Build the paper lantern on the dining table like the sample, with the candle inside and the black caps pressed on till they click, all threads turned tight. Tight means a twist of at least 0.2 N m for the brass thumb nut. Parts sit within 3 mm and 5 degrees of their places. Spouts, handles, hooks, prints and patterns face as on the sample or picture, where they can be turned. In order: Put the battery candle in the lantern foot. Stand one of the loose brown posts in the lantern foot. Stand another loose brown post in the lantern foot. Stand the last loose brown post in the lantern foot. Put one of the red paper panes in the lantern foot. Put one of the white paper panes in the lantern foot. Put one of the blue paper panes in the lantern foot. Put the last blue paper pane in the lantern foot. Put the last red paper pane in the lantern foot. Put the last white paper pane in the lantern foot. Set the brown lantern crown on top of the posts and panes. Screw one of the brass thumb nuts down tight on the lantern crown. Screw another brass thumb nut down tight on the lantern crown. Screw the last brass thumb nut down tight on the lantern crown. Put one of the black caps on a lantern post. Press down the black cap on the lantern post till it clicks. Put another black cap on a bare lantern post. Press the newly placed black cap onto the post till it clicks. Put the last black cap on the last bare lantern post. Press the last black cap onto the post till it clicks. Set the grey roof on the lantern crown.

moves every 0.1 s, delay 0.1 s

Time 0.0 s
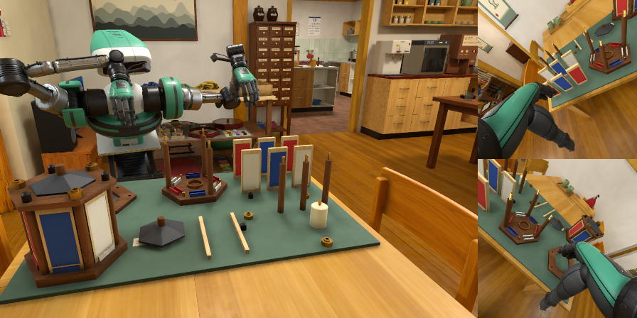C520 R406561524501600501539500408096t515488623i521606624m504606625r487607622l472604602e318523513 L505553572500600500461500592096t515512623i521394624m504394625r487393622l472396602e491561657

hold
R500497500
R500493500
R500491501
R500491501
R499494500
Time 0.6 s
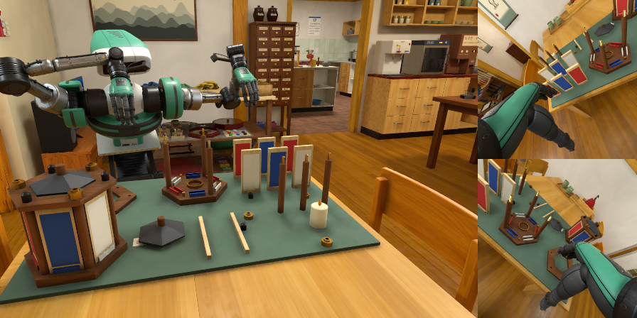C520 R406558524501600501539500408096t515488623i521606624m504606625r487607622l472604602e318522513 L505553572500600500461500592096t515512623i521394624m504394625r487393622l472396602e491561657

R499497500
hold
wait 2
B501503498
R500500500 B504510494
B508520487
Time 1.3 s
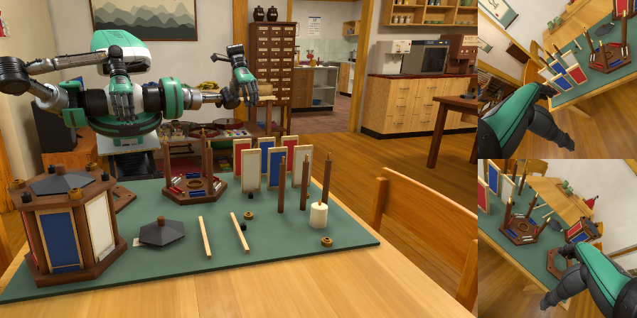C520 R406557524501600501539500408096t515488623i521606624m504606625r487607622l472604602e318521514 L505553572500600500461500592096t515512623i521394624m504394625r487393622l472396602e491561656

B513530480
B517539474
L502501500 B520546470
B522552466
B525557462
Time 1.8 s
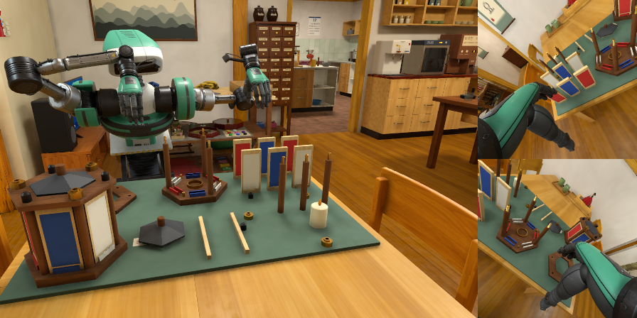C520 R416557521501600501532500405096t515488623i521606624m504606625r487607622l472604602e328521517 L519553561500600500469500595096t515512623i521394624m504394625r487393622l472396602e512561646

B527561459
B528563458
B528563458
B527561459
B525557462
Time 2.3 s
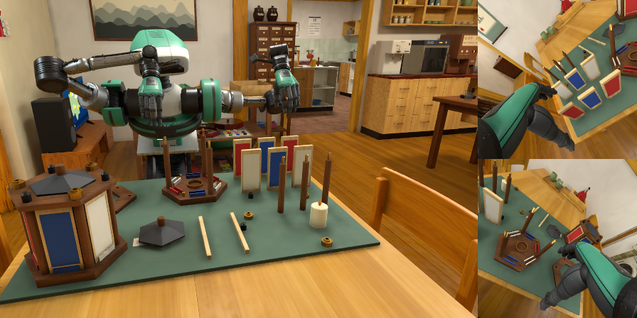C520 R436557513501600501517500402096t515488623i521606624m504606625r487607622l472604602e348521522 L543553538500600500483500599096t515512623i521394624m504394625r487393622l472396602e548561623

B523553465
B520547469
B517540473
B513531479
B509522486
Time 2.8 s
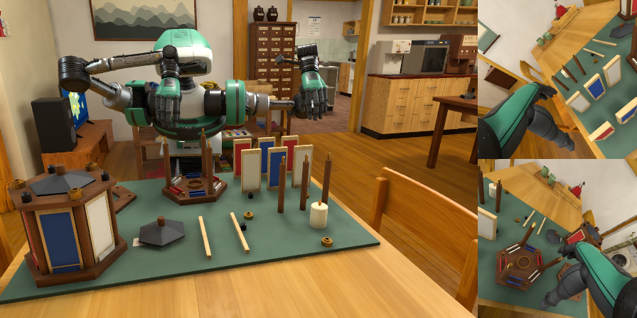C520 R451557503501600501505501400096t515488623i521606624m504606625r487607622l472604602e364521524 L560553515500600501496499600096t515512623i521394624m504394625r487393622l472396602e576561599

B505512493
hold
L498498501
hold
hold
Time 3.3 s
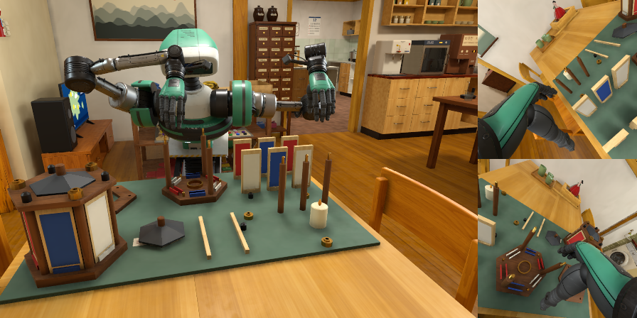C520 R453557501501600500502500400096t515488623i521606624m504606625r487607622l472604602e368521524 L563553510500600500498500600096t515512623i521394624m504394625r487393622l472396602e582561593

hold
hold
hold
hold
L500494500
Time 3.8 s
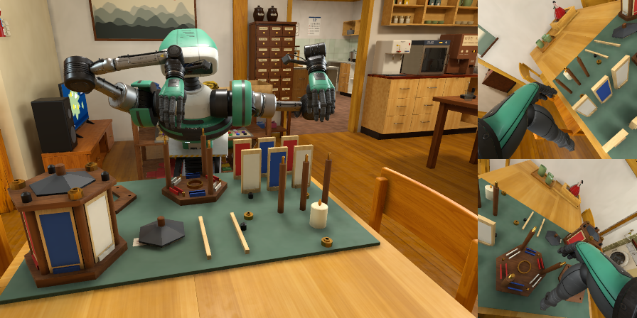C520 R453557501501600500502500400096t515488623i521606624m504606625r487607622l472604602e368521524 L563553510500600500498500600096t515512623i521394624m504394625r487393622l472396602e582561593

L500488500
L500484500
L499485501
L499491501
hold
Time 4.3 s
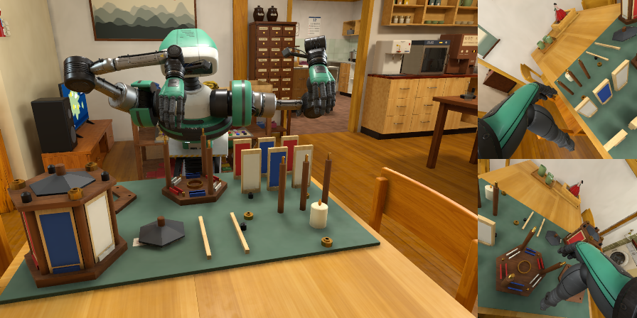C520 R453557501501600500502500400096t515488623i521606624m504606625r487607622l472604602e368521524 L563547510500600500498500600096t515512623i521394624m504394625r487393622l472396602e582559590

hold
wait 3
L500500500500500501500
L500500499
L500500499500499502500
L500500498499499502500
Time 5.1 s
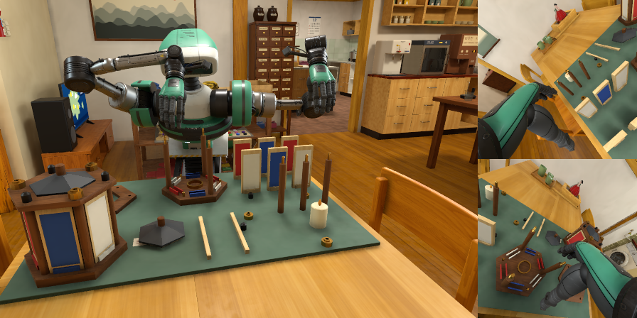C520 R454557501501600500502500400096t515488623i521606624m504606625r487607622l472604602e368521524 L563547510499600500498500600096t515512623i521394624m504394625r487393622l472396602e582558589

L500499498499499503500e499504498
Re500501499 L499499497499498503500e500504495
L499500497500498504500
L499499497499498504500e499503497
L499501497499498504500
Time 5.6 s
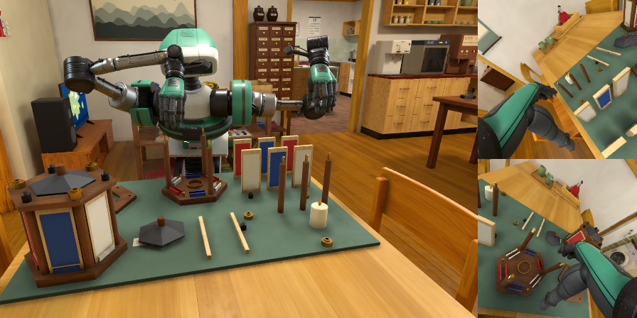C520 R454557501501600500502500400096t515488623i521606624m504606625r487607622l472604602e368521524 L563547508493600499495500600096t515512623i521394624m504394625r487393622l472396602e583559588

L498499495499498505500e499504494
L497499494499498505500e500504494
L497499494499498505500e499504492
L496499493499498505500e500503493
L496497493499498506500e500502494
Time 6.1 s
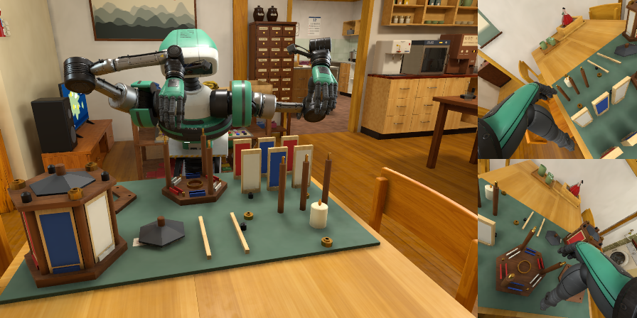C520 R454557501501600500502500400096t515488623i521606624m504606625r487607622l472604602e368522524 L561547505484599497491501600096t515512623i521394624m504394625r487393622l472396602e583562585

Re500499501 L496499493500498506500e499503492
L495496492499498505500e499503490
L494496492499498505500e499502490
L493497492500498505500e500501491
L493496491500498506500e500500491
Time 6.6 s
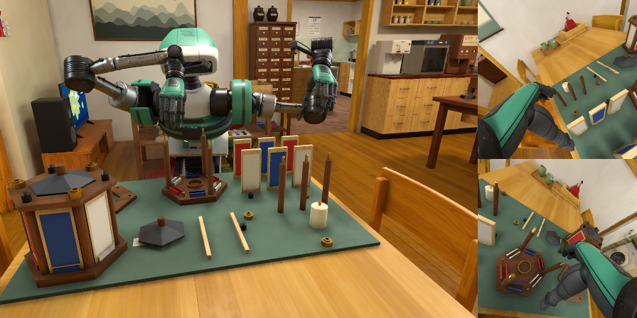C520 R454557502501600500502500400096t515488623i521606624m504606625r487607622l472604602e368521524 L558545501474597495487501599096t515512623i521394624m504394625r487393622l472396602e582563581

L493495490499498505500e500500492
L492493491499498505500e499499490
L491495491500499505500e499500489
L490496489500500505500e499500489
L488500487500501504500e498502486
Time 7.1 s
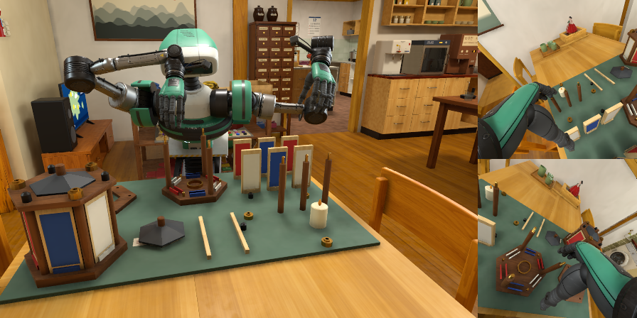C520 R454557501501600500502500400096t515488623i521606624m504606625r487607622l472604602e368521524 L553543496466594495485500599096t515512623i521394624m504394625r487393622l472396602e582562576

L486501485499503503500e497503484
L482502483499506502500e496504481
L477504482500507501500
L473503481500508500500e495499478
L470502481499509499500e494497477
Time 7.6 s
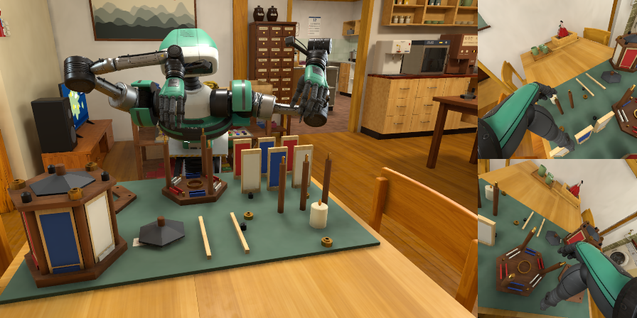C520 R454557501501600500502500400096t515488623i521606624m504606625r487607622l472604602e368521524 L544544487462592498493500600096t515512623i521394624m504394625r487393622l472396602e581562567

L469501482499509498500e494495479
L469500484499509497500e494491481
L469499485499509496500e493489481
L469498487498508495500e493488482
L471498489498507494500e494485486
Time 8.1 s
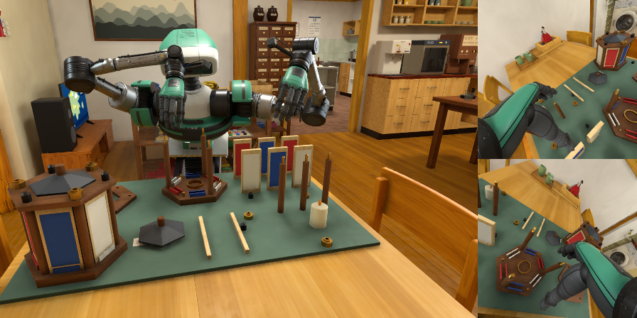C520 R454557501501600500502500400096t515488623i521606624m504606625r487607622l472604602e368522524 L527544478467594503511501599096t515512623i521394624m504394625r487393622l472396602e577559555

L473498490498507493500e493484486
L476497491498506493500e493482488
L478497493499505493500e493481490
L481498494499504493500e493482491
L484497495498503493500e494482494
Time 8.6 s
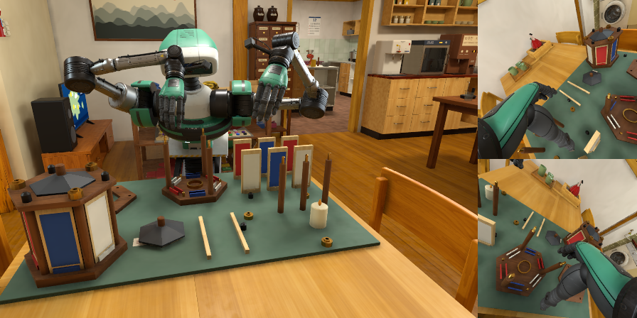C520 R454557501501600500502500400096t515488623i521606624m504606625r487607622l472604602e368522524 L515543474480598504522501598096t515512623i521394624m504394625r487393622l472396602e573550548

L486498496498503493500e494485494
L489497496498502493500e495484496
L491498497498502493500e495485496
L493498497499501494500e496488498
Re499497502 L494498498499501495500e496488499
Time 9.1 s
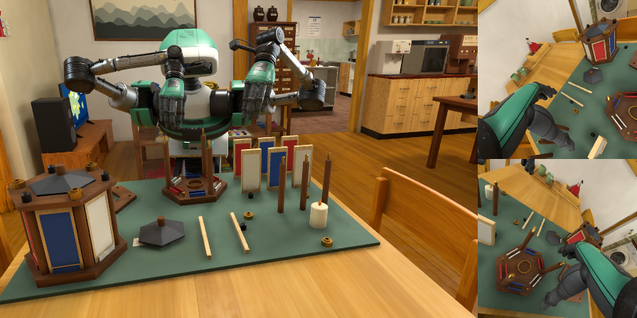C520 R453557501501600501502501400096t515488623i521606624m504606625r487607622l472604602e368522524 L509543471493600501526500596096t515512623i521394624m504394625r487393622l472396602e570541545

L496498499499501496500e497490500
L498500499499500497500e498494500
L498498498499500498500e498494500
Le499497500
L499499501500500499500
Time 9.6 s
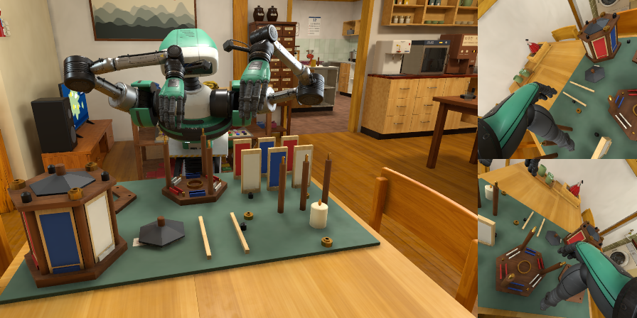C520 R454557501501600501502501400096t515488623i521606624m504606625r487607622l472604602e368521524 L508542470499600500527500596096t515512623i521394624m504394625r487393622l472396602e568537544

hold
hold
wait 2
Li501500500r500508501l500501501
Li502500500m501500500r500538496l502520507
Li502500500m502500500r502563471l505552498
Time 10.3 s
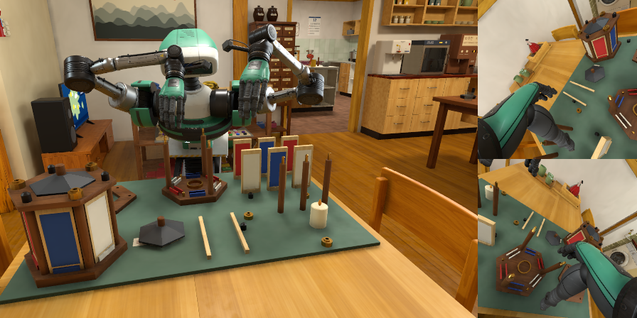C520 R454557501501600500502500400096t515488623i521606624m504606625r487607622l472604602e368521524 L508542470500600500527500596096t515512623i522395624m504394625r487399622l472397603e568536544

Lr502553450l507562471
Lr502526452l505541452
Lr501505473l502514462
Ll500500482
hold
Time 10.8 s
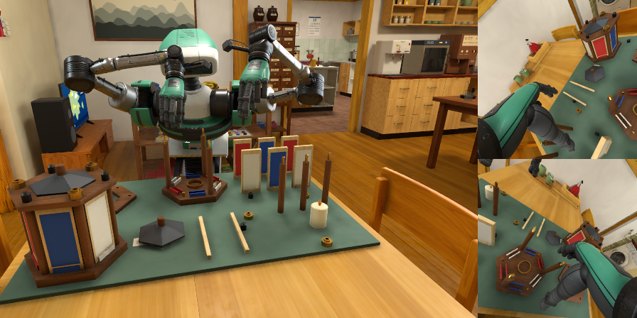C520 R454557501501600500502500400096t515488623i521606624m504606625r487607622l472604602e368521524 L508542470500600500527500596096t515512623i523394624m506394625r490460568l478462563e568536544

R496499500 L503501498t500495501i501509501m500506500r500500498l501499498
R490498500500499500500 L509504494t500489501i501514501m500511500
R479497499500497500500 L518510488500499500500t500489501i500514500m500512500
R467496498500496500500 L528515481500497500500t500488500i500510500m500512500
R457495497500495500500 L536519476500496500500t500495500m500505500
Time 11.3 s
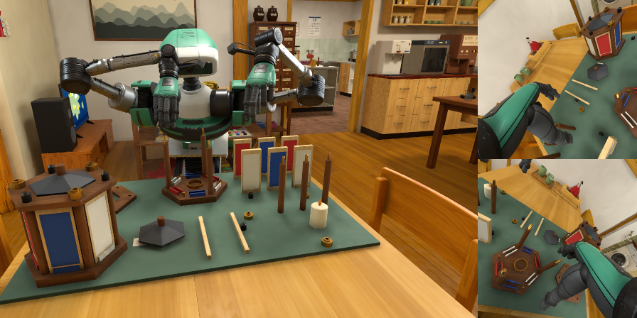C520 R447556501501600500505500400096t515488623i521606624m504606625r487607622l472604602e364523526 L513545467500600500526500597079t515501624i524410625m506405625r490460566l479461560e569538545

R452494497500494500500 L539521473499496500500t500494500m500505500e505509504
R450494497500493500500 L541522472499495500500t500494500i500503500e504507503
R449494498500492500500 L542522472500495500500t500482500i499509500m500508499r500499498l500500498e502507501
R449494498500492500500 L541524473500495499500t500497500i500501500m500501500r500499500l500500499e500508497
R449493496500492500500 L539526473499495499500t500503500i500497500m501500500l500500501e500508498
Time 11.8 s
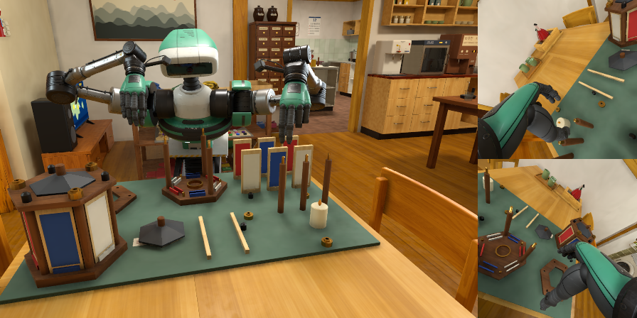C520 R421553499501600500517499401096t515488623i521606624m504606625r487607622l472604602e341534541 L534557452500600501518500598055t515486625i523418626m506415625r490460565l479461559e571542546

R450494496500492500500 L536530475499494500500r500500501l500500501
R450493497500493500500 L532536478499494500500
R451494497500493501500 L526542482499495499500
R453494497500493501500 L520545487499496499500
R459495498500494500500 L513543492500496500500
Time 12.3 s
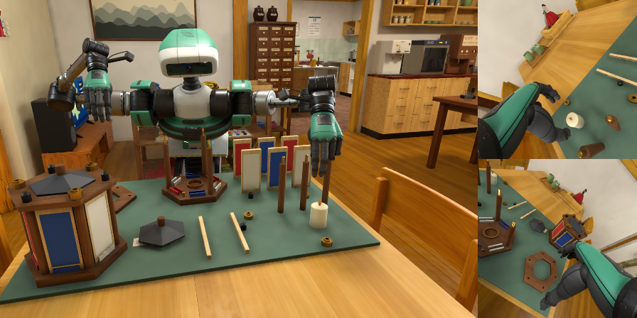C520 R394550498501600499530499405096t515488623i521606624m504606625r487607622l472604602e329546562 L551576440500600500509500600064t515493624i524414625m507413625r490460566l479461560e571548544

R466495498500496500500 L507537495500497500500
R474496499500497500500 L502528498
R482498499 L500520500499499500500
R490499499 L500512500
R496499500
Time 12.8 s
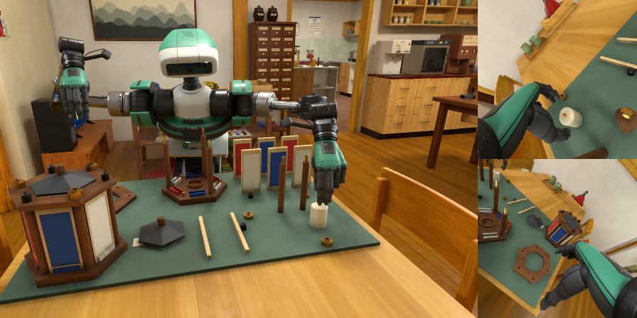C520 R380549497501600500536499407096t515488623i521606624m504606625r487607622l472604602e326550571 L554592438500600499505501600064t515493624i524414625m507413625r490460566l479461560e572554545

L500501500
hold
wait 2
L499504501
L499509502500500499500e501499501
L499514502e501500500
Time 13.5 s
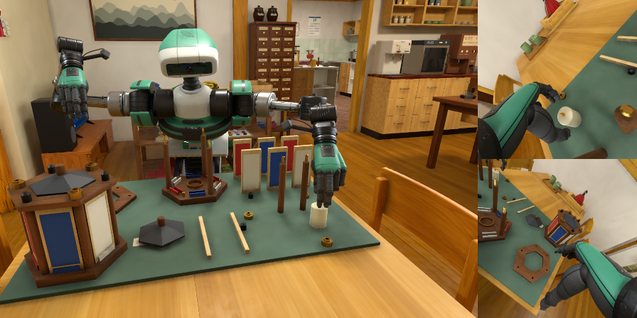C520 R379548497501600500536499407096t515488623i521606624m504606625r487607622l472604602e326550571 L553594438500600499505501600064t515493624i524414625m507413625r490460566l479461560e572554545

L500514501
L500515500501499500500
L500512500
L500507500500500500500
hold
